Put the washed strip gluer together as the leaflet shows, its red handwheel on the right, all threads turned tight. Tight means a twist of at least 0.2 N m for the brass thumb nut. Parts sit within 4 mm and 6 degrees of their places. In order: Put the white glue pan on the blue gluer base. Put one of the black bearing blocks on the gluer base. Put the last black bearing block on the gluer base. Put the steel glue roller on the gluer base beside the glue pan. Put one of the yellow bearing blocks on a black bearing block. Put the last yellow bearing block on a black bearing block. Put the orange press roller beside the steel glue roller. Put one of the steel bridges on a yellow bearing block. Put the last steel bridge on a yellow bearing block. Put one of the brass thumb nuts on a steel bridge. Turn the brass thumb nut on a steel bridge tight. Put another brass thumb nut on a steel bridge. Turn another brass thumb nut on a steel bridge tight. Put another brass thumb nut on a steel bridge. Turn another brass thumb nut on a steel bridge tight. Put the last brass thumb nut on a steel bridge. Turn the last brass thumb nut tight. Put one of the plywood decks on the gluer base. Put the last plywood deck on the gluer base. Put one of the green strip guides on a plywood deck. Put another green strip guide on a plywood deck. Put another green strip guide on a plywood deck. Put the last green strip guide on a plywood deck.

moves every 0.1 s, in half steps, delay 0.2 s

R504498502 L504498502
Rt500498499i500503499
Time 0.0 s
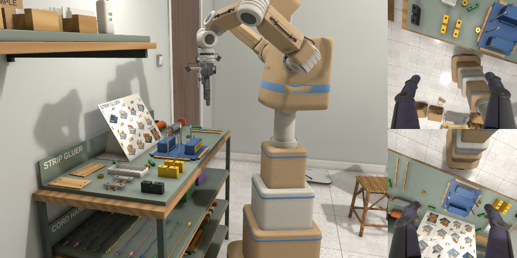C514 R510552687500600500503500400126t500426646i500574647e543471731 L510558596500600500497500600126t500575646i500426647e549474559

Rt500490494i500510495
Rt500481487i500520488
Rt500477483i500525484
Rt500482485i500521485
Ri500512491
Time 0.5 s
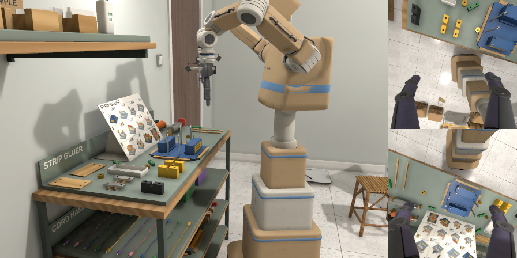C514 R510552687500600500503500400126t500409635i500590638e543471731 L510558596500600500497500600126t500575646i500426647e549474559

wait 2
Ri500501499
hold
R504502500496498498500
R506510496494496495500
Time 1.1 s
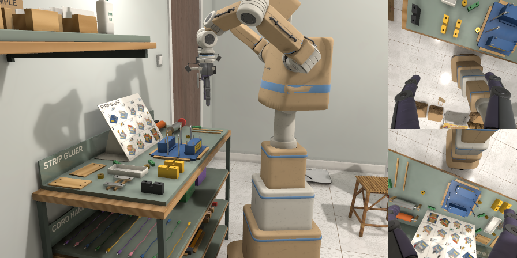C514 R510552687500600500503500400126t500400627i500602629e543471731 L510558596500600500497500600126t500575646i500426647e549474559

R510518493488492492500
R512526492484490491500e478536525
R516532490480488486500e473550536
R518538489474486484500e472558542
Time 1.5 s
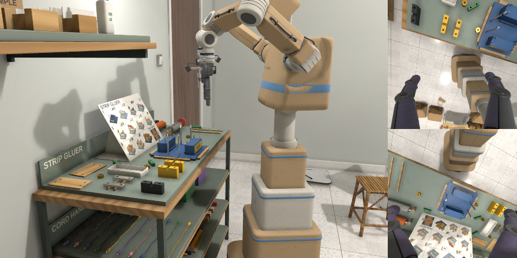C514 R511556685505600493507492401126t500400627i500602629e540475735 L510558596500600500497500600126t500575646i500426647e549474559

R518540489470486484500e475566550
R521544492465486484500e480578559
R520546494462488487500e486586564
R521546498459492488500e496592568
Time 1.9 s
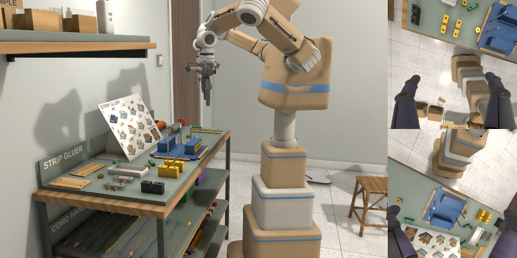C514 R515565682518595473515470406126t500400627i500602629e535489746 L510558596500600500497500600126t500575646i500426647e549474559

R519546506458496490500e506600573
R517550516457500494500e522606582 L503498499
R512552527459504499500e536604580
R512558541462510502500e551600582
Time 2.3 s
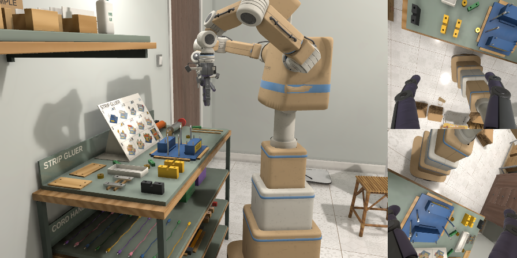C514 R518575683525582448516443419126t500400627i500602629e537509761 L510558596500600500497500600126t500575646i500426647e549474559

R512558556467514505500e572588579
R513564574474518510500e584576577
R517564589483520514500e597556572
R523566605493522516500e604538567
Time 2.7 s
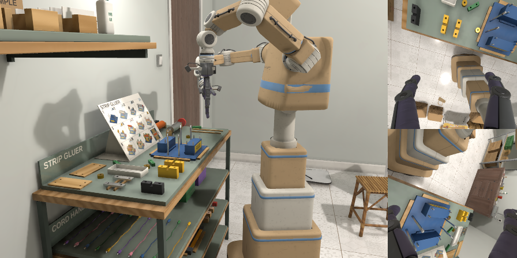C514 R520587694516567428513426434126t500400627i500602629e552528778 L510558596500600500497500600126t500575646i500426647e549474559

R532566620503522519500e609516560
R541562633511520518500e608492553
R547550638520514518500e597470542
R555542641529508519500e591452532
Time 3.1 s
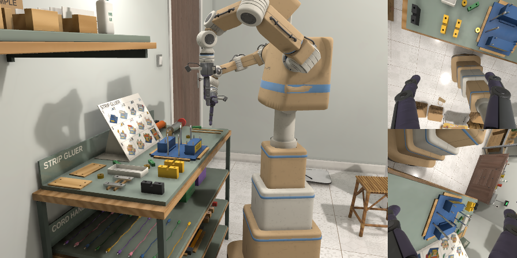C514 R526601718496568427512428432126t500400627i500602629e576531791 L510558596500600500497500600126t500575646i500426647e549474559

R561528642536500518500
R562514635539494515500
R560500630543488513500e542414504 Le498500504
R555488617544480509500e520408496
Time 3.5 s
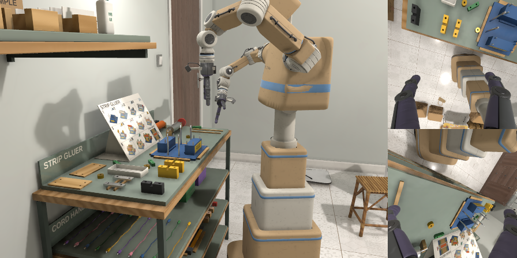C514 R538608749485582445520448417126t500400627i500602629e593517796 L510558596500600500497500600126t500575646i500426647e549474559

R547480605543474506500e503410488
R538474592540470505500e495416482
R530470575537468501500e479424478
R523468561533466500500e468430473
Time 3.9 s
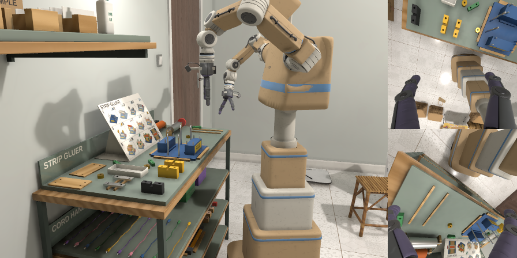C514 R548606773488595470537476410126t500400627i500602629e596498794 L510558596500600500497500600126t500575646i500426647e549474559

R515470549529464498500e462440472
R510474535526466496500e460450471
R505476524522468495500e460462473
R504482515516472494500e461470476
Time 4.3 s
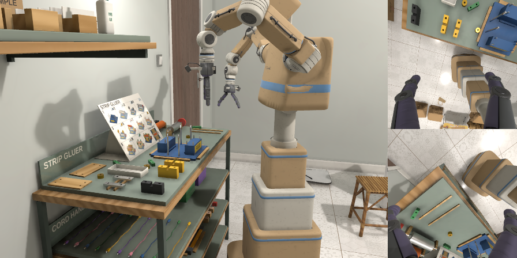C514 R551600784494599489559495420126t500400627i500602629e589484788 L510558596500600500497500600126t500575646i500426647e549474559

R502484510513476495500e464478477
R500488504510480498500e472484483
R501492503505486498500e479490488
R502494501503492499500
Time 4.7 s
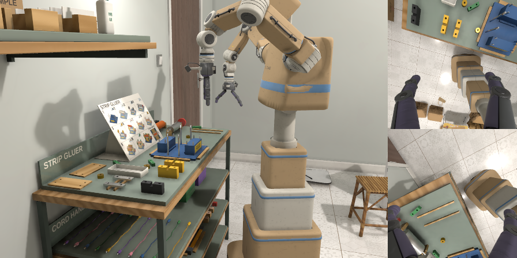C514 R551597787499600499573500431126t500400627i500602629e582479784 L510558596500600500497500600126t500575646i500426647e549474559

hold
hold
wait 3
R505494498
hold
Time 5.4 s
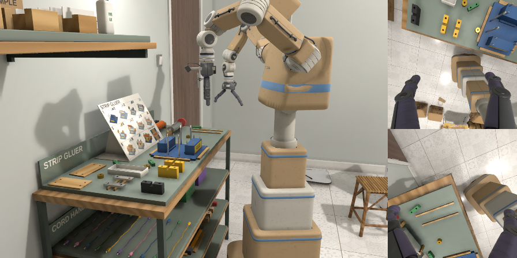C514 R551597787500600500575500434126t500400627i500602629e581478783 L510558596500600500497500600126t500575646i500426647e549474559

R503494497
hold
hold
R484490491t500499500
R463482481t500501501i500499501
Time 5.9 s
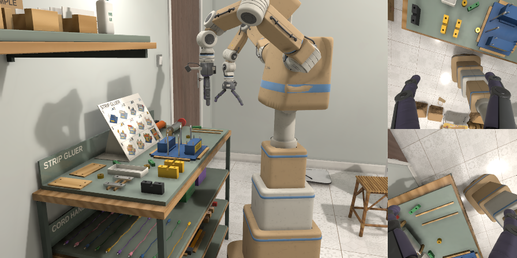C514 R551597787500600500575500434126t500400627i500602629e581478783 L510558596500600500497500600126t500575646i500426647e549474559

R440474473501500498500t500501501
R424470468t500501500
R417468465t500503503i500494505
R415466464t500502502i500497502e451502473
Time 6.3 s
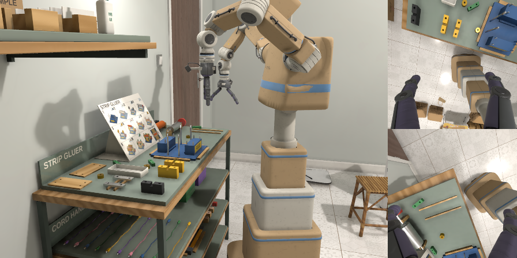C514 R539592783501600500575499434126t500400627i500601630e574477780 L510558596500600500497500600126t500575646i500426647e549474559

R415466464t500505504i500493505e453512479
R415466464t500501501i500499500e453514479
R419468466t500504503i500496502e452514476
R426470469502500501500t500499499i500503497e452516474
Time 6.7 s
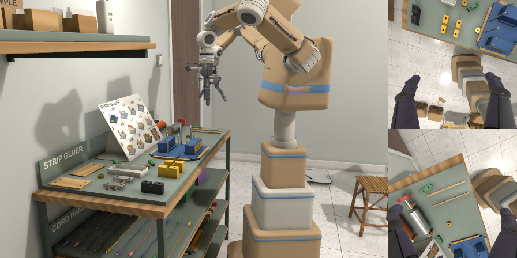C514 R519585775501600500575499434126t500404631i500596633e564478775 L510558596500600500497500600126t500575646i500426647e549474559

R442476474t500503502i500497502e461518480
R459482479t500499499i500502498e472516485
R481488489499500502500
Rt500498499i500502499
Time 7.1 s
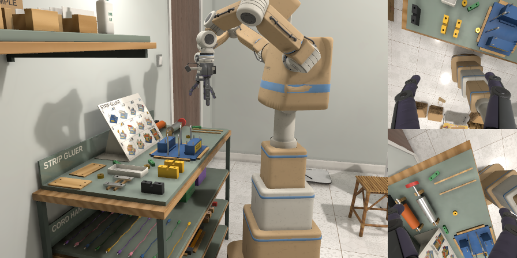C514 R508582771501600500575500434126t500405632i500595634e556481771 L510558596500600500497500600126t500575646i500426647e549474559

hold
hold
hold
B503506503
B508516508
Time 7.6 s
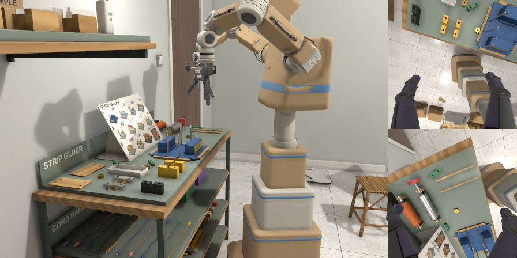C514 R507581770500600500575500434126t500403631i500597632e556481771 L510558596500600500497500600126t500575646i500426647e549474559

B514528514
B519539519
B523548524
B526555527
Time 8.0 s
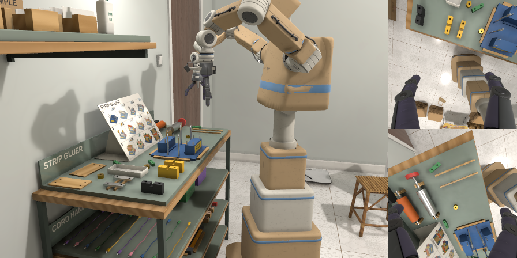C514 R500581760500600500577500436126t500403631i500597632e547481758 L508557586500600500494500600126t500575646i500426647e548474545

B527558529
B528560530
B528558529
B527555527
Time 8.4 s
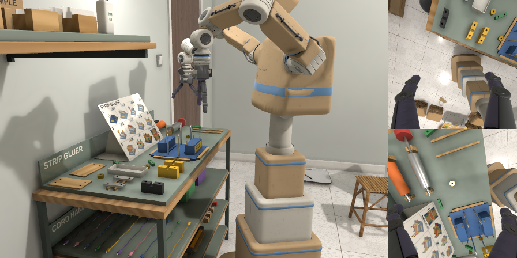C514 R482581727501600500582500442126t500403631i500597632e529481729 L504558554500600500486500599126t500575646i500426647e547474517

B523548524
B518538519
B513528514
B507515508
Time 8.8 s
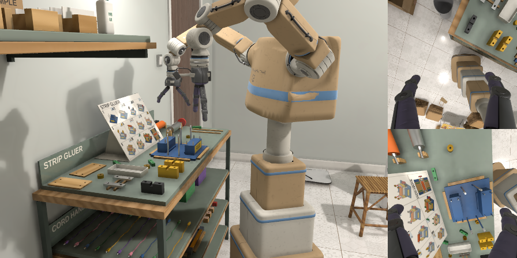C514 R467581694501600501586500449126t500403631i500597632e515481703 L502558524500600501479499598126t500575646i500426647e548474493

B504507504
B507509505
B514517510
B521527516
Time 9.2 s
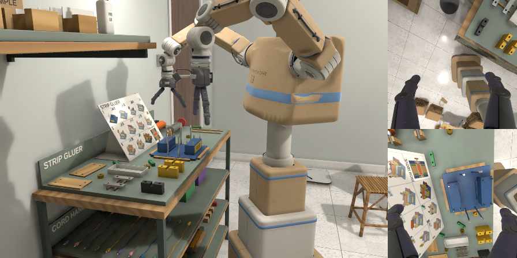C514 R464581686500600500587500450126t500403631i500597632e511481695 L503557516500600500477500597126t500575646i500426647e548474486

B528538521
B533545525
B537549528
B539552530
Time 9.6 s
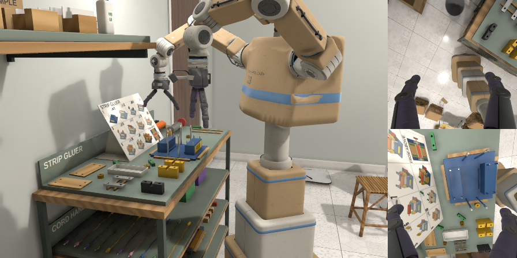C514 R452581664500600500589500455126t500403631i500597632e498481673 L500558497500600500472500596126t500575646i500426647e547475467

B539552529
B539551529
B534546526
B531541524
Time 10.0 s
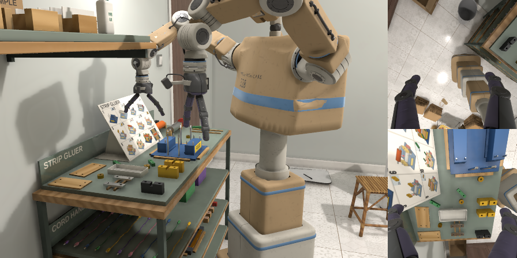C514 R436581628500600500593500463126t500403631i500597632e481481641 L498558465500600500464500593126t500575646i500426647e548474440

B524532518
B517522513
B509512507
hold
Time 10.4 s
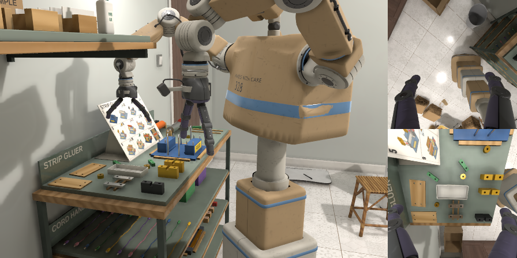C514 R427581600500600501595500469126t500403631i500597632e472481620 L499558441500600501458499591126t500575646i500426647e550474422

hold
hold
hold
hold
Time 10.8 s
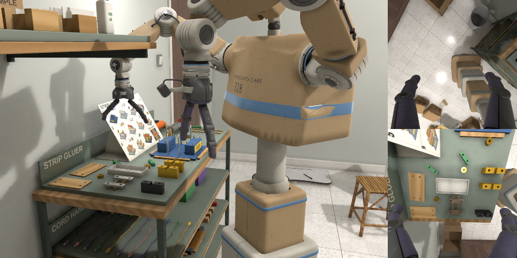C514 R426581598500600500595500469126t500403631i500597632e471481618 L499557440500600500457500590126t500575646i500426647e550474420

hold
hold
hold
hold
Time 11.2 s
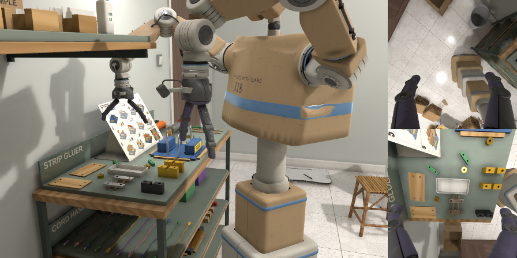C514 R426581597500600500595500469126t500403631i500597632e471481618 L499558439500600500457500590126t500575646i500426647e549474421

hold
hold
R503504499e497508492 L503506499e495516498
R504518500e497520492 L504520500e492534494
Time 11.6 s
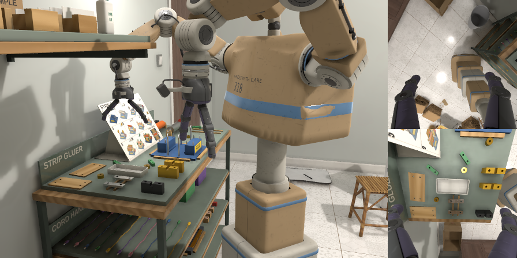C514 R426581598500600500595500469126t500403631i500597632e471481618 L499558439500600500457500590126t500575646i500426647e549474421

R504532500e497534492 L504534500e491552491
R503542499e495542491 L504544500e491560491
R503550499e493548490 L503552499e489564491
R504548500e494548493 L503550499e490562493
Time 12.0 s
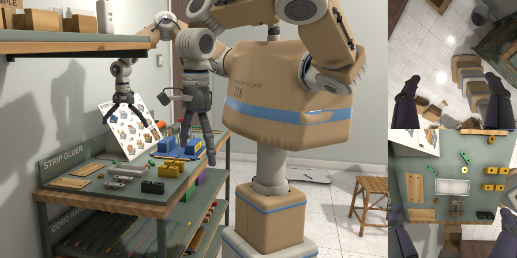C514 R426588598500600500595500469126t500403631i500597632e471487617 L499564439500600500457500590126t500575646i500426647e548483419

R504544500e496546494 L503546499e492558494
R503540499e496544494 L504542500e493554497
R503538499e496544494 L504540500e493554497
R503538499e496544494 L504540500e493554497
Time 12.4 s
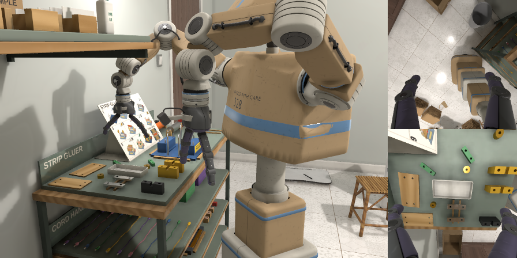C514 R426598598500600500595500469126t500403631i500597632e470497617 L499575439500600500457500590126t500575646i500426647e547495417

R503538499e494544493 L503540499e493554497
R504542500e494546493 L503544499e491556496
R504540500e496544494 L503542499e493552497
R503538499e496544494 L504538500e494548499
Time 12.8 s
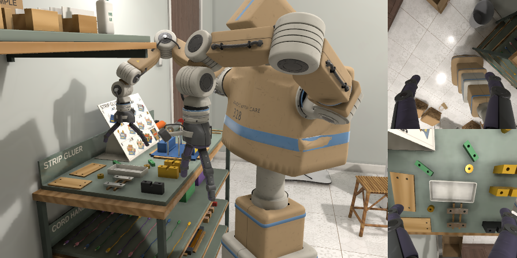C514 R426608598500600500595500469126t500403631i500597632e470505616 L499584439500600500457500590126t500575646i500426647e546507416

R503536499e496542494 L504536500e496544500
R503528499e498538495 L503530499e497538503
R504518500e500528496 L503520499e498528504
hold
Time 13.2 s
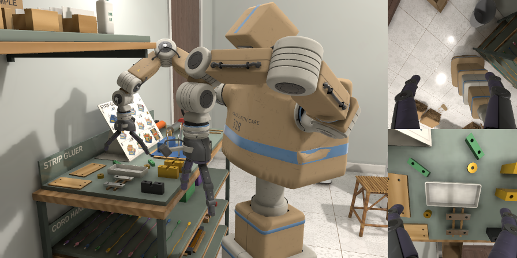C514 R426616597500600500595500469126t500403631i500597632e470514616 L499592439500600500457500590126t500575646i500426647e546516415

R503496499
L504498500
hold
hold
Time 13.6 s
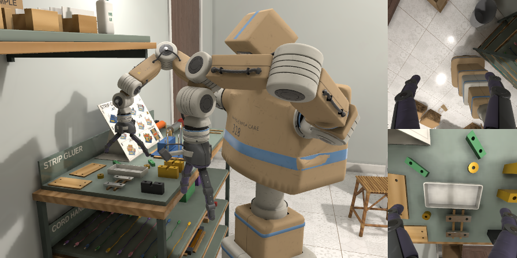C514 R426617598500600500595500469126t500403631i500597632e471515616 L499593439500600500457500590126t500575646i500426647e546517416

R504518500e488520501
R504538500e481536507
R504550500
R504552500
R504546500
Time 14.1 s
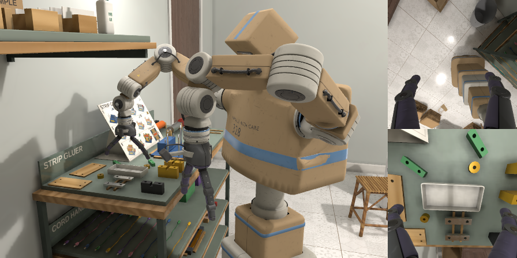C514 R426622597500600500595500469126t500403631i500597632e468520618 L499593439500600500457500590126t500575646i500426647e546517415

R503536499
R503526499
R503520499
R503510499
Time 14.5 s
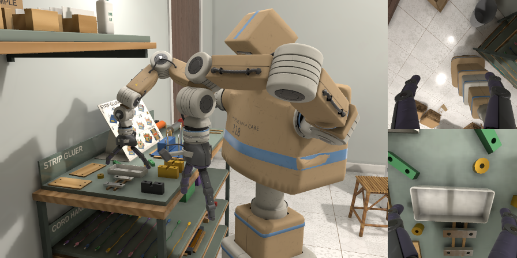C514 R426632597501600500595500469126t500403631i500597632e465525617 L499593439500600500457500590126t500575646i500426647e546517415

hold
hold
Rt500506505i500495502
Rt500512510i500489507
Rt500512509i500489507
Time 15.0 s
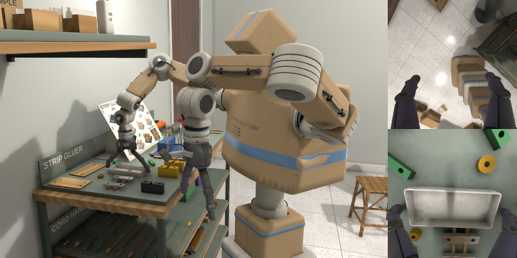C514 R426634597500600500595500469126t500403631i500597633e465526617 L499593439500600500457500590126t500575646i500426647e546517415

Rt500507505i500489507
Rt500504502i500494503
Rt500511505i500483507
Rt500519508i500472510
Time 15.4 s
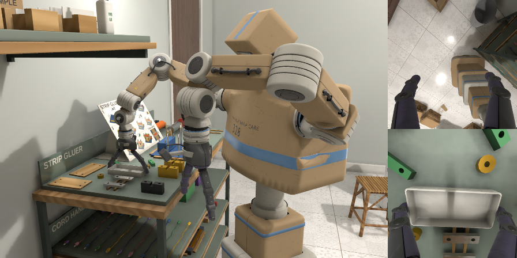C514 R426634597500600500595500469126t500414639i500587638e465526617 L499593439500600500457500590126t500575646i500426647e546517415

Rt500521509i500468511
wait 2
R503472499
R504444502500502500500
R510418511499508502500
R522408525500516500500
R536416547500528500500
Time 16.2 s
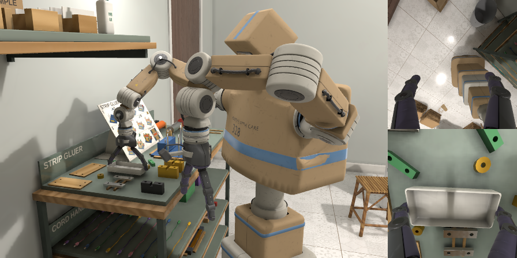C514 R426627598500600500595500468126t500414639i500587638e468521619 L499593439500600500457500590126t500575646i500426647e546517415

R547436565501540498500
R559454579501548498500
R563464583501552498500
R564468586503552499500
